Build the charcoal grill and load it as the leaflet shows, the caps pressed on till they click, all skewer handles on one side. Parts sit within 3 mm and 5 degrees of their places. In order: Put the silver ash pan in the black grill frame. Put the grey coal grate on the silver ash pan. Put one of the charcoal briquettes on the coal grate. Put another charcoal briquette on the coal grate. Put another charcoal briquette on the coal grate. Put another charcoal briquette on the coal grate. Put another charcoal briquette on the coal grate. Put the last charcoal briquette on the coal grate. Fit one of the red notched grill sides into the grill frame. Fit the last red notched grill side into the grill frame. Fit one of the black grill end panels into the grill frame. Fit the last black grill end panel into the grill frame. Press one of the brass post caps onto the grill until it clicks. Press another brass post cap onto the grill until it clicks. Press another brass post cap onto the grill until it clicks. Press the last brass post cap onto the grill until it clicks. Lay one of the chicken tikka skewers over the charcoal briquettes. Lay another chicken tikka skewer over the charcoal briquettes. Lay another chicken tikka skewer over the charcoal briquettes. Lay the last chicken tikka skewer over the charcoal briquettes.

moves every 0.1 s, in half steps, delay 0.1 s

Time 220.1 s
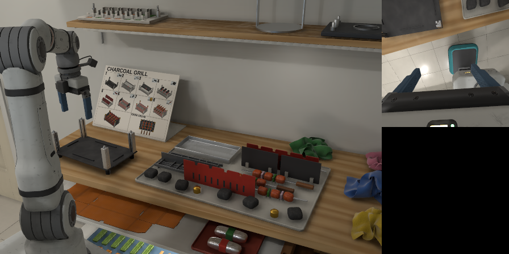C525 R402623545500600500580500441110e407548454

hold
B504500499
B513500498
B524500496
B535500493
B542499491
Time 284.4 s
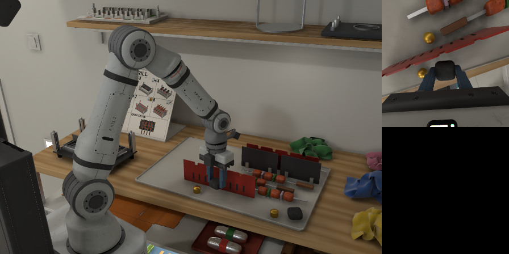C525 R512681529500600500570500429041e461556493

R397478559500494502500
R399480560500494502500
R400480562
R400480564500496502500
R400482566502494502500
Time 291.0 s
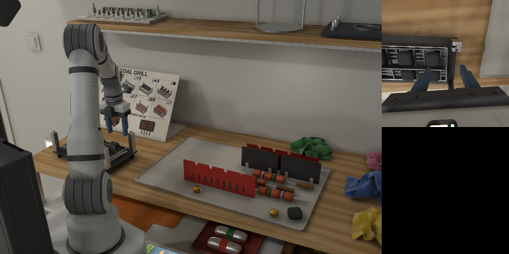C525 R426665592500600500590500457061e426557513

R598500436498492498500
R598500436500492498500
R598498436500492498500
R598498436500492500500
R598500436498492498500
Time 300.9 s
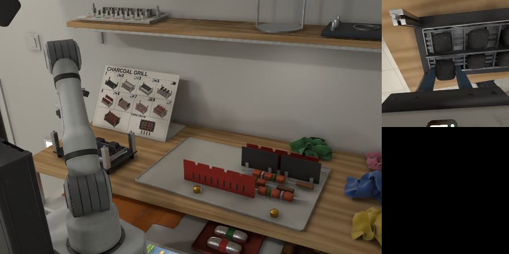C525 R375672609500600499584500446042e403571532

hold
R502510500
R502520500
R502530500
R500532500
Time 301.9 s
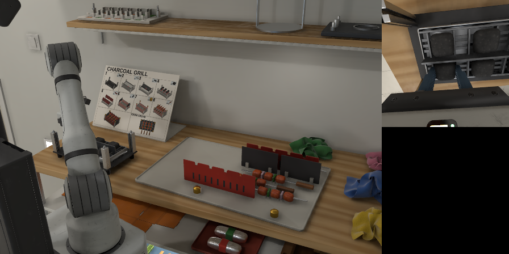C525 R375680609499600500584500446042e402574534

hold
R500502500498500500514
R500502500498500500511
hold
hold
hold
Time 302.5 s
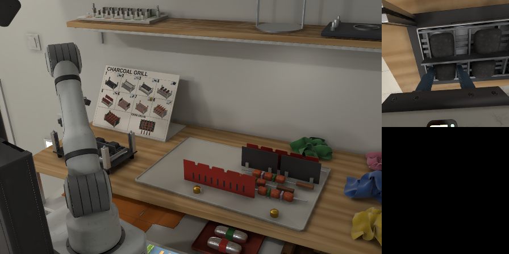C525 R375681609499600499584500446052e402574535

hold
R500478500
R506456497500500500469
R525442488500496500500
R551446475500490500500
R578458463500480500500
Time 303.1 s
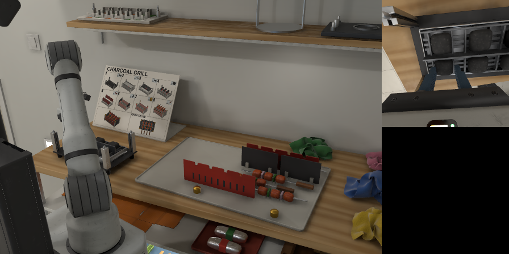C525 R377674608499600499585500447035e404571532

R595472454500470500500
R602484451500466500500
R604492449500464498500
R606496449500462498500
R606496447500462498500
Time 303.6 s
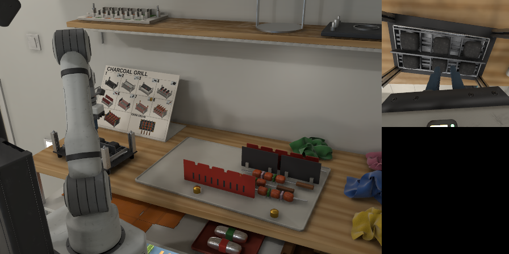C525 R399668597499600499595501468022e416561520

R606496449500464500500
R606496449500464498500
R604498449500462498500
R604498449500462498500
R606498447500464500500
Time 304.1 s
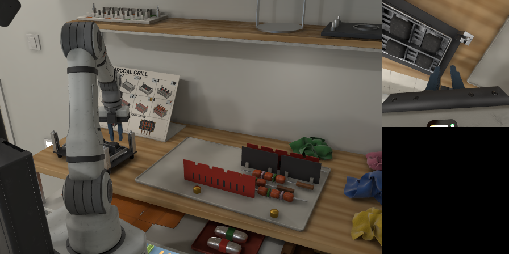C525 R426667584499600500600501501022e426555509

R606498449500464498500
R606498449500462498500
R604498449500462498500
R606498447500464498500
R606496447500464498500
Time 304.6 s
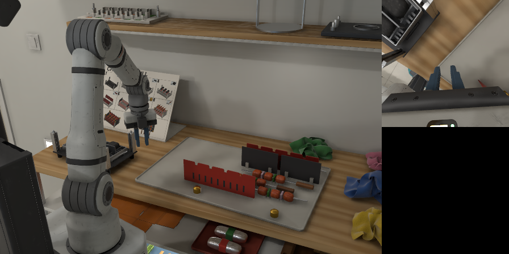C525 R452667571499600500594501533022e433552500

R606498449498462498500
R606498449498462498500
R606498449500462498500
R606496449500464500500
R606496449500464500500
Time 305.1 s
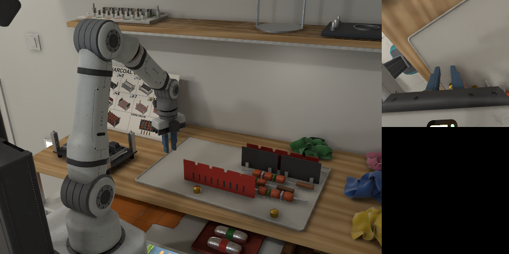C525 R478666558499600500579501561022e440551495

R606498449500464498500
R606500447500464498500
R604500449500466498500
R591504457500474498500
R574508465498482498500
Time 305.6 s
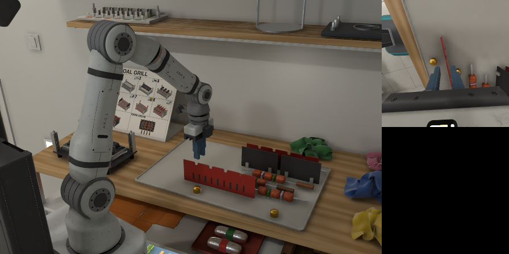C525 R504666545499600500557500582022e450553493

R555514474498490498500
R540516482500494500500
R521512491
hold
hold
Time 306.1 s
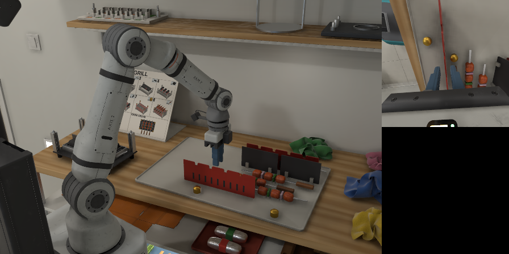C525 R517669539499600500548500588022e457555494

hold
hold
R500518500
R500538500
R500556500
R500560500
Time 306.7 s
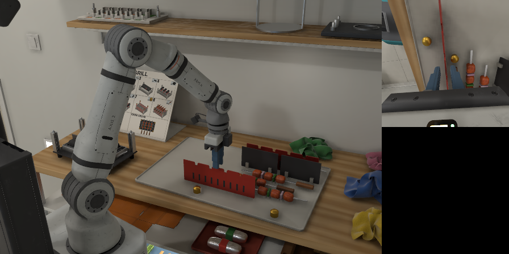C525 R517672539499600500548500588022e459556496

R500556500
R500544500
R500524500500500498500
hold
R500500500
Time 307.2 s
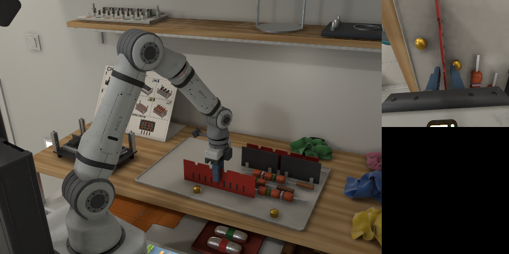C525 R517684539499600500548500587022e465560500

R500500500500500500479
hold
hold
hold
hold
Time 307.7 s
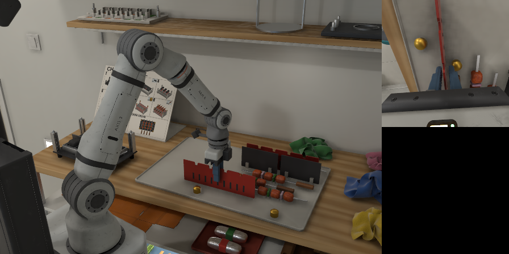C525 R517685539500600500548500588010e465560500

hold
hold
hold
R492478503
R483456510
R459438528
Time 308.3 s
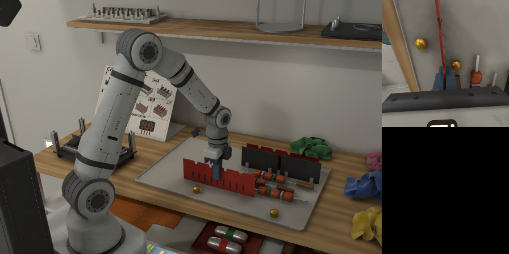C525 R516682539500600500548500588003e464559500

R435438543500502500500
R417446556
R407456559
R404464562
R404468562500502500500
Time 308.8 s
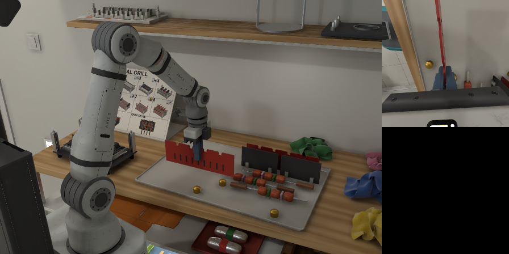C525 R498669551500600500549500587003e450554497

R404470562
R402470562
R402470564500502502500
R402472564
R402472562
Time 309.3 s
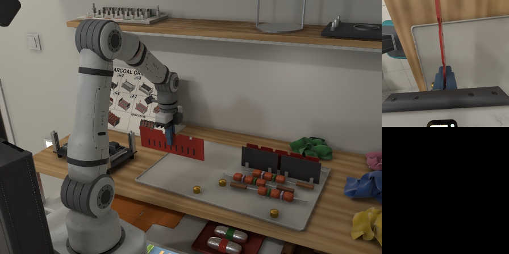C525 R474662567501600499551501586003e440552498

R402474562
R402474562500502502500
R402476564
R402476568502502502500
R405480570
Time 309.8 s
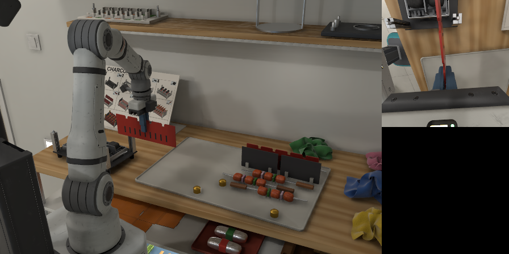C525 R449656582500600499552501586003e433553502

R407484572500502500500
R407486574
R408488577500502502500
R410488579
R414492581
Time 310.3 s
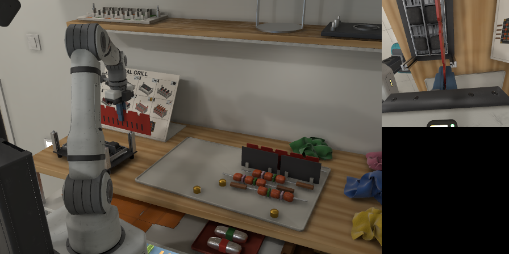C525 R426652600500600499553501585003e426557514

R416496578
R427500567502502500500
R441504555
R457510540
R470514528500500502500
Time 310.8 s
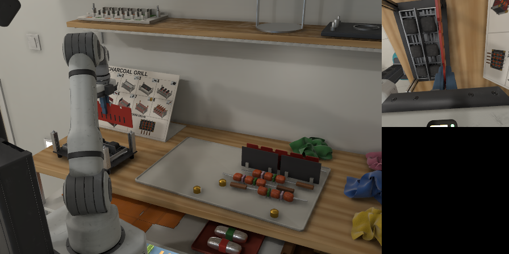C525 R408652617500600499554500584003e419566528

R484510514
hold
hold
hold
hold
R502500498
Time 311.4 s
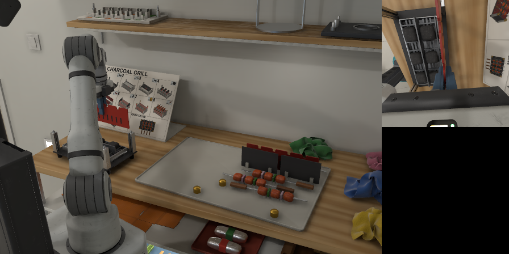C525 R405654620499600499554501584003e417569532

R502504498
R504508497
R502510498
R502510498
R500508500
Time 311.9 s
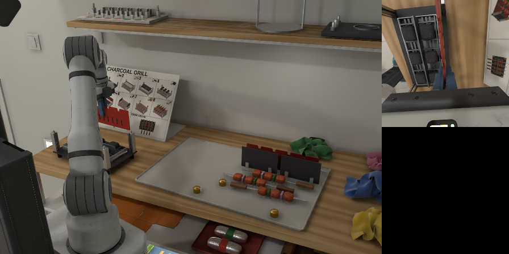C525 R405656620499600499554501584003e417569532

R500508500
R500510500
R500510500
R500508500
R500506500
